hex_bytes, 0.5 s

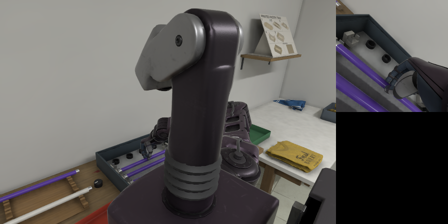R -68 542 809, 0 100 1, -65 0 76, 5, tips 12 31 104, 20 48 105, 5 49 105, -8 33 55, -18 33 50. Base. Camera 591, 2 38 93, 100 -4 0

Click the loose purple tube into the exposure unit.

8087F98087EF8037FEFFF7FA7E280780080080080180E7FD7FE80D7EF7FC8007E9800800800
